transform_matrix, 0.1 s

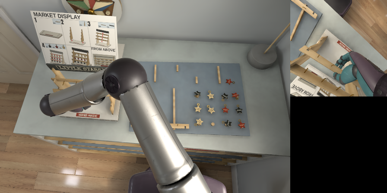R 459 448 159, 88 0 -47, -47 0 -88, 17, tips 16 30 124, 24 62 126, 6 63 125, -10 43 56, -22 42 51. Base. Camera 124 109 988, 38 7 -92, 9 -100 -4
matrix: 0.003 -0.471 0.882 0.459 -1.000 -0.004 0.001 0.448 0.003 -0.882 -0.471 0.159; gripper: 0.017; thumb: 0.016 0.030 0.124; index: 0.024 0.062 0.126; middle: 0.006 0.063 0.125; ring: -0.010 0.043 0.056; little: -0.022 0.042 0.051
base: 0.000 0.000 0.000

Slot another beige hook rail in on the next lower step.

matrix: 0.003 -0.471 0.882 0.459 -1.000 -0.003 0.002 0.449 0.002 -0.882 -0.471 0.158; gripper: 0.002; thumb: 0.018 0.046 0.119; index: 0.022 0.052 0.123; middle: 0.005 0.056 0.122; ring: -0.011 0.043 0.056
